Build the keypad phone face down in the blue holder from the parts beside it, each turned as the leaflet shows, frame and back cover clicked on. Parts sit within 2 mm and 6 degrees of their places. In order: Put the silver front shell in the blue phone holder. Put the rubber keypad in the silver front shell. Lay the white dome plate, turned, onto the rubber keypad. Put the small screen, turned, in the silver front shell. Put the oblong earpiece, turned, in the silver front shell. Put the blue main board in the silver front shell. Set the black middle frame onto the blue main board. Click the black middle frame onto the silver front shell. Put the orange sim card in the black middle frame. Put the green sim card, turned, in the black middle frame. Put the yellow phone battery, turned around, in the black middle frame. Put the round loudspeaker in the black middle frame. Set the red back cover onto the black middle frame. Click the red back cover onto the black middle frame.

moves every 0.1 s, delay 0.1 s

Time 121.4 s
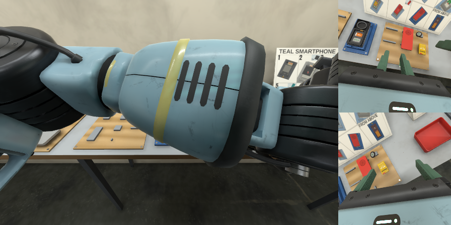C536 R577559319520580557594500466110e630531248 L532561310500569573600500499030e456515282 E500535

hold
hold
hold
hold
hold
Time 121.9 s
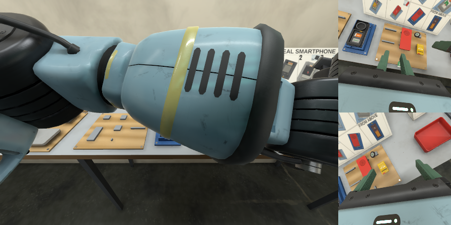C536 R577559319520579557594500466110e630531248 L532561310500569573600500499030e456514281 E500535

hold
L501500500
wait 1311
L499500500
L497500500 B500499500
L496500501 B499496500
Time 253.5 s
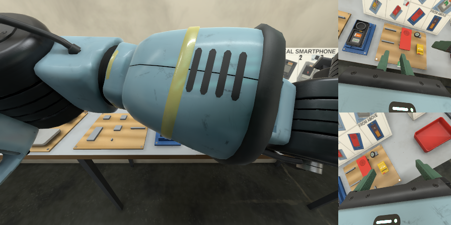C536 R577559319520579557594500466110e630531248 L532561310500569573600500499030e456514281 E500535

L495500502 B499494500
L493500501 B499492500
L490500502 B499491500
L489500502 B498490500
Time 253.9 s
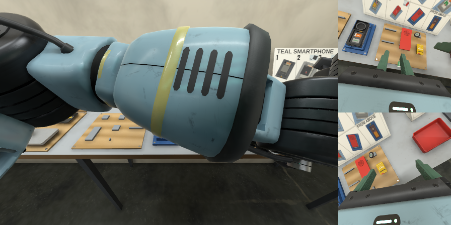C536 R577559319520579557594500466110e630531248 L529561311500569573600500499030e453514282 E500535

L488500502 B498488500
L487499502 B497487500
L486500503 B497486500
L484500503 B497485501
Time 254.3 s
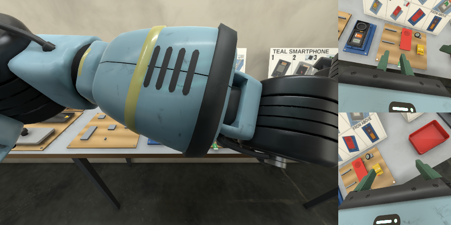C536 R577559319520580557594500466110e630531248 L524561312500569573600500499030e448514283 E500535

L484500503 B498484501
L484500503 B497484500
L484500503 B497484500
L484500502 B497484500
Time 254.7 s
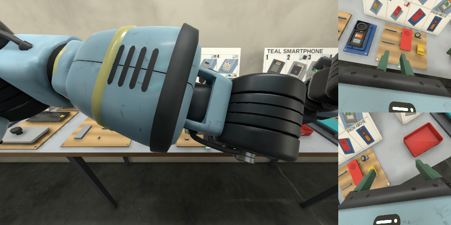C536 R577559319520580557594500466110e630531248 L517561313501569573600500499030e441514284 E500535

L484500503 B497484500
L485501503 B497485500
L485500502 B498486500
L486500502e486496498 B498487500
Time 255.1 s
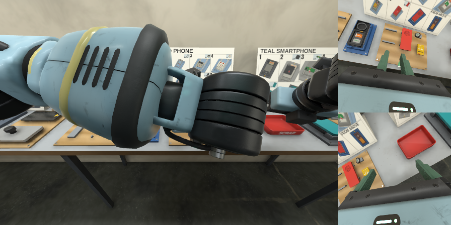C536 R577559319520580557594500466110e630531248 L510561314501568573600500499030e434514285 E500535

L488500503e487496498 B498488500
L490499502 B498489500
L491499501 B498491500
L493500501 B499493500
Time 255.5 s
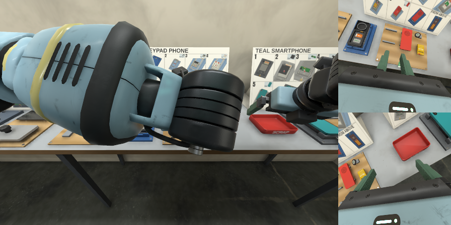C536 R577559319520579557594500466110e630531248 L505560315500568573600500499030e429513284 E500535

L494500501 B499495500
L496501501 B499497500
hold
hold
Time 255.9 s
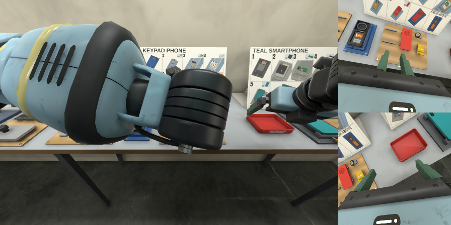C536 R577559319520580557594500466110e630531248 L503560315500569573600500499030e427513284 E500535

hold
hold
hold
L502495500
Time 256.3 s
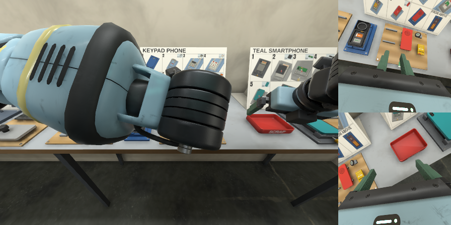C536 R577559319520579557594500466110e630531248 L503561315500569573600500499030e427513284 E500535

L505491499502500500500
L514497498506500500500
L522508498509500500500
L522523499509500500500
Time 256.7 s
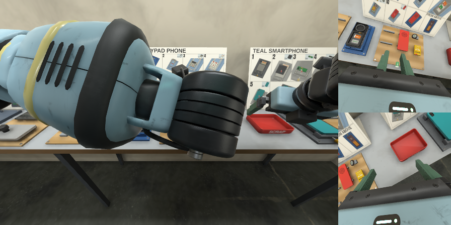C535 R577559319520579557594500466110e630531248 L509560315500563578600500499030e434513284 E500535

L517533499507500500500
L510534499e518515505
L504529499e509512504
L501520499
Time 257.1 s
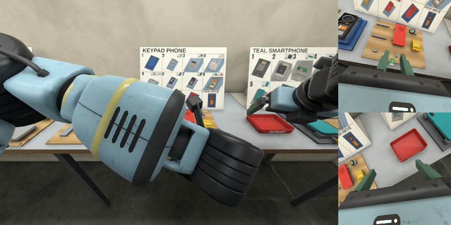C536 R577559319520580557594500466110e630531248 L514573314500558581600500499030e442519286 E500535

L500513500
hold
L499502500
hold
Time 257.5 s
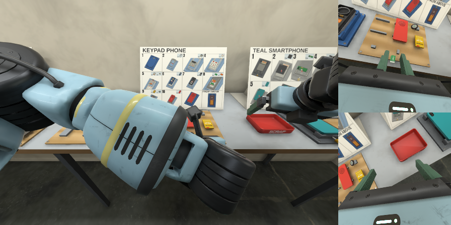C536 R577559319520579557594500466110e630531248 L514577314500558581600500499030e442521287 E500535

hold
L500505500500500500496
L500510500
L501512500
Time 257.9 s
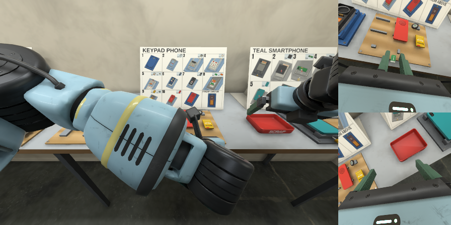C536 R577559319520579557594500466110e630531248 L514579314500558581600500499026e442522287 E500535

L501510500
L500507500
L500504500
hold
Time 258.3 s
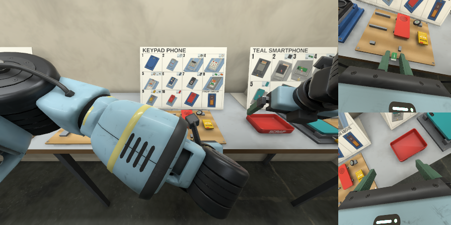C536 R577559319520580557594500466110e630531248 L514582314500558581600500499026e443524288 E500535

hold
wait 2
L500500500500500499486
hold
hold
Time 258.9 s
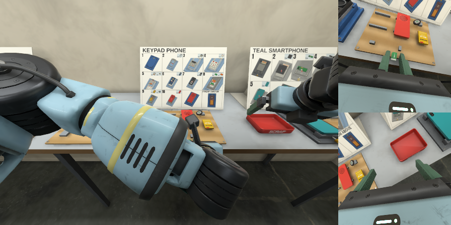C536 R577559319520579557594500466110e630531248 L514582314501558581600500499014e443524288 E500535

hold
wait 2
L500495500
L499489500
L497485501500501500500
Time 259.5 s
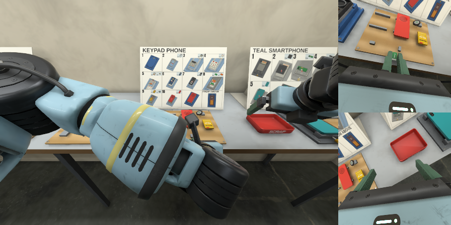C536 R577559319520580557594500466110e630531248 L514580314501558581600499499014e442523288 E500535

L494485502500504500500
L486487506500510500500e469487497
L477488508500517500500
L472491509500523500500
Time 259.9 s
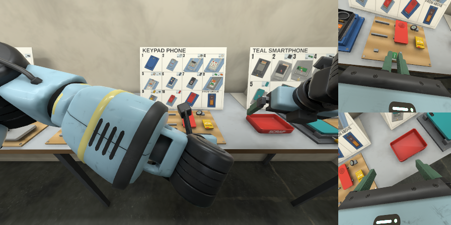C536 R577559319520579557594500466110e630531248 L508574317513558581599499485014e429519287 E500535

L472494509500526500500
L474496508500528500500e427506481
L475497507500529500500e431510476
L476497507500529500500e436518474
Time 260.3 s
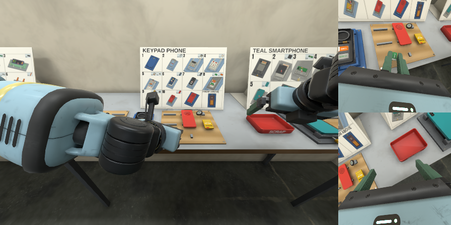C536 R577559319520580557594500466110e630531248 L497572320543558569585500447014e398521280 E500535

L477498507500528500500e447515473
L481499506500523500500
L486498505500518500500
L488499504500516500500
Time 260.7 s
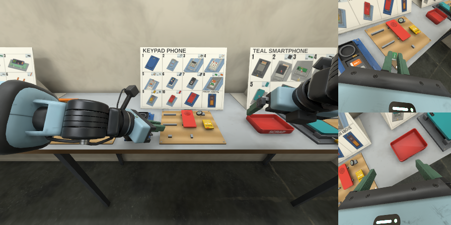C536 R577559319520579557594500466110e630531248 L488572323564558550562499421014e382524270 E500535

L488499504500514500500
L488499504500513500500
L489499504500512500500
L490499504500512500500
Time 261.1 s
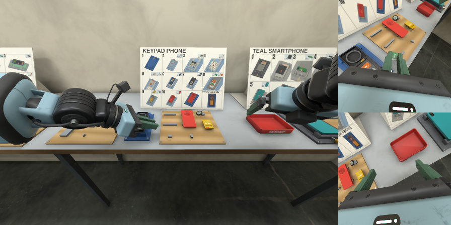C536 R577559319520579557594500466110e630531248 L483571325573558537546499411014e378523266 E500535

L490500503500512500500
Re500500500 L487500503500514500500e490536501
L480500505500520500500e494538503
L475501507500523500500e498532504
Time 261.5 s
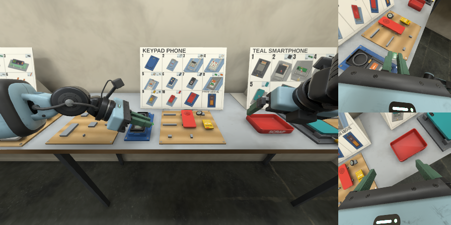C536 R577559319520580557594500466110e630531248 L477571326579558519525498403014e374538267 E500535

L476500507501521500500e503521506
L480503505501516500500
L487504504500510500500
L492506502500506500500
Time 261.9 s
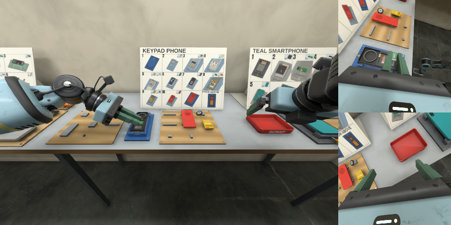C536 R577559319520579557594500466110e630531248 L468572329582557500501499400014e375544269 E500535

L496503501
hold
hold
hold
hold
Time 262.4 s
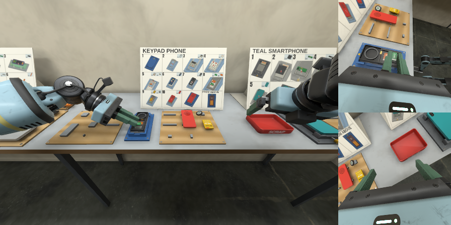C536 R577559319520579557594500466110e630531248 L467573329582557498498499400014e375545269 E500535

L501503500
L501505499499499500500
L500505499
L499503499
hold
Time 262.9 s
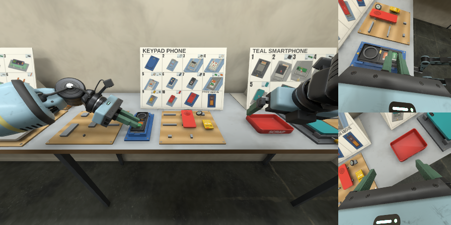C536 R577559319520580557594500466110e630531248 L467575329582557498499498400014e375546269 E500535

hold
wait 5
L501500500500500500508
hold
hold
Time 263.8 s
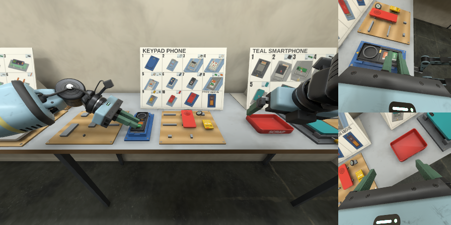C536 R577559319520579557594500466110e630531248 L467575329582557498499498400022e375546269 E500535

hold
L500498500
L500494500
L500493500
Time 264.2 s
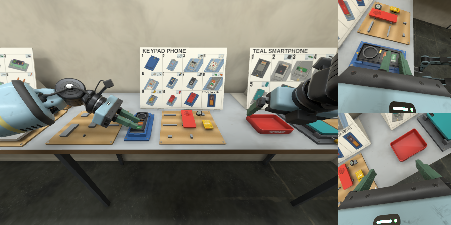C536 R577559319520580557594500466110e630531248 L468574329582557498499498400022e375546269 E500535

L500496500
hold
hold
R497495501500502500500 L499492500
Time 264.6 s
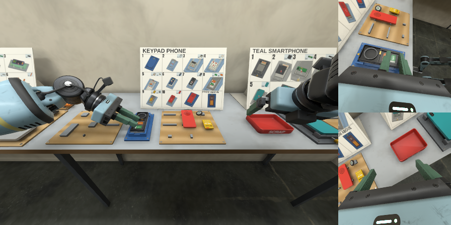C536 R577559319520580557594500466110e630531248 L467573329582557498499498400022e375545269 E500535

R492490503499504500500 L497484499500498500500
R484491507498510501500 L489476498500493501500
R477496510497517501460 L480473497500487501540
R473500512496523502460 L474479497500480502540
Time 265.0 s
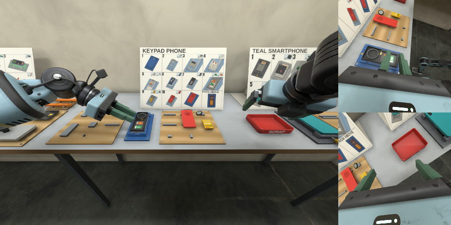C536 R571556322527581551588500453110e622526257 L463563328581558507510498400028e371541264 E500535

R473502512496527503460 L471488496500475502540
R474503511496528503500 L471493496500472502540
R475504510497527503500e458490528 L472495497499471502540e480486465
R475505510497527504500e458485521 L473497497499471502539e484492472
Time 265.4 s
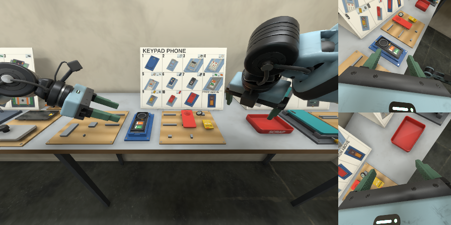C536 R560557327541585532562500422095e604521273 L451560327570561537548499412085e361535250 E500535

R475505510497528504474e459487518 L474498497499472501500e488501477
R474506510498528504500e459489516 L474499497498472501500e492506482
R474509510499527505500e460493514 L474499498498471502500e493502488
R472514511499525505500e460496512 L474499497498470502500e496501493
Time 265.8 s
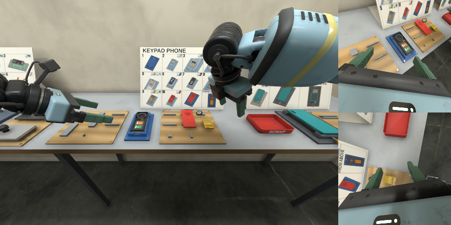C536 R549560331545589511525499403069e586516280 L439559325547564561580500440110e357536241 E500535

R472520511499523504500e460503513 L473499497498470501500e497503497
R478526509500516503500e474511511 L470500497498471500500
R486530507501509502500e486515509 L470500497498472500500
R494525503 L473499496498477501500
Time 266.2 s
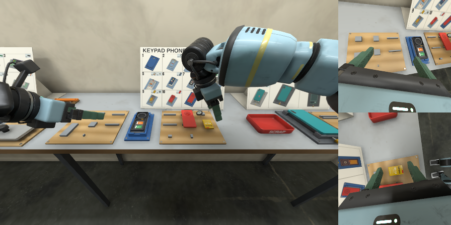C536 R539570335543590499500499400069e574520285 L427558324517566574598499478110e356537240 E500535

R498517501 L477500496498482501500
R500508500500500500500 L482500498498487500500
L487501498499492500500
hold
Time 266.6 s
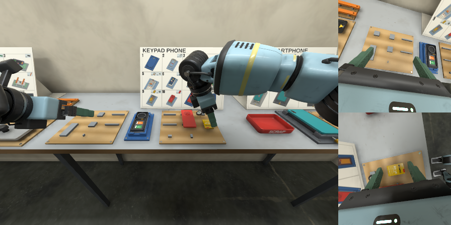C536 R539575335543590499499499400069e574522285 L419558323501567574600500499110e356536239 E500535

L498500500
hold
L500500500
R500500500500500500496
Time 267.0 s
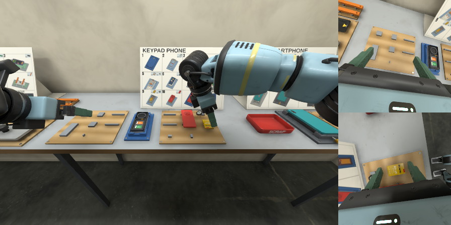C536 R539575335543590499499499400069e574522285 L418558323501567574600500499110e356536239 E500535

R500505500
R500510500
R500512500
R500510500
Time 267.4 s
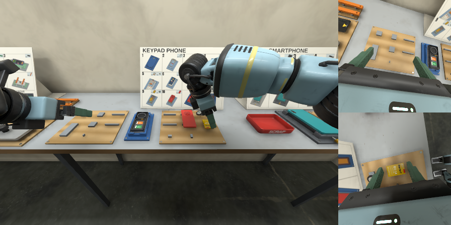C536 R539578335543590499499500400065e574524286 L418558323501567574600500499110e356536239 E500535

R500507500
R500504500
hold
hold
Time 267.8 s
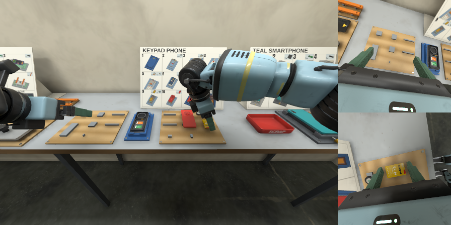C536 R539580335543590499499499400065e574525286 L418558323501567574600500499110e356536239 E500535

hold
R500500500500500500486
hold
hold
hold
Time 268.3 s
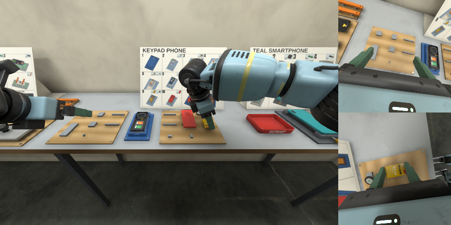C536 R539580335543590499499499400053e574525286 L418558323501567574600500499110e356536239 E500535

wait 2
R497494500500498500500
R493488500500495500500
R485486500500487500500
R477489499500479500500
R473493500500473500500
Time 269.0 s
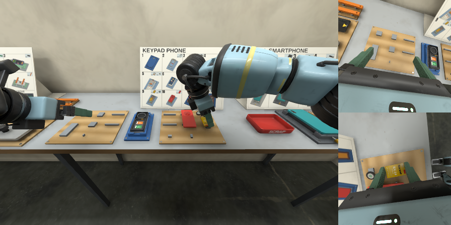C536 R534576335542591505513499401053e571522286 L418558323501567574600500499110e356536239 E500535

R473495501500471500500
R474496501500470500500
R475497500500469500500
R477498500500469500500
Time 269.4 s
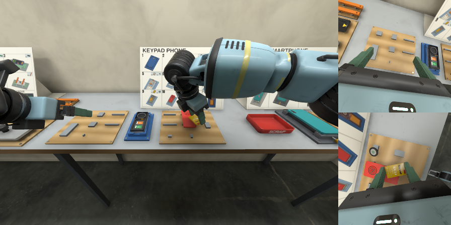C536 R523574336536591522553499415053e570520285 L418558323501567574600500499110e356536239 E500535

R478498500500470500500
R478498500500470500500e503496498
R478498500500470501500
R478498500500469500500
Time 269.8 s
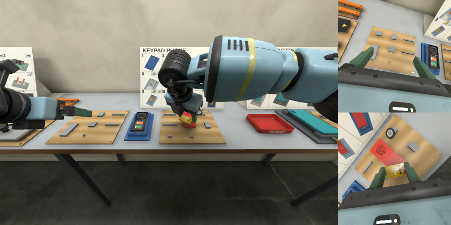C536 R513573336523591535585499448053e571519285 L418558323501567574600500499110e356536239 E500535

R478499500500468500500
R478499500500469500500
R479499499500470501500
R479499498500470501500
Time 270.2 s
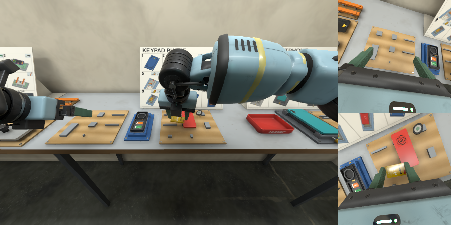C536 R503572336504591542600499492053e573521285 L418558323501567574600500499110e356536239 E500535

R479499499500470500500
R479499499500470500500
R479499498500470500500e500506502
R479499498501470500500e499506502
